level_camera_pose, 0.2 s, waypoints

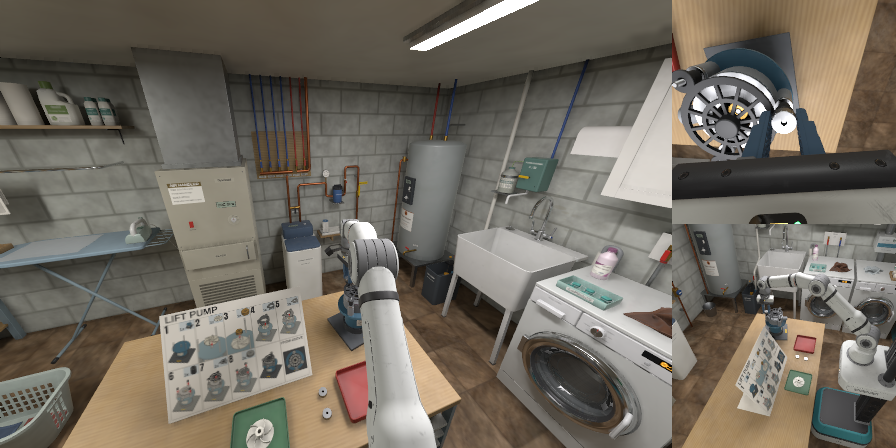R 51 569 769, -1 100 0, -47 0 88, 26. Base. Camera 780, 0 39 92, 100 0 0
R513642442499600500453500588026 B500500500

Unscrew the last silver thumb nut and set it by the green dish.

R513642442500600500416499554000
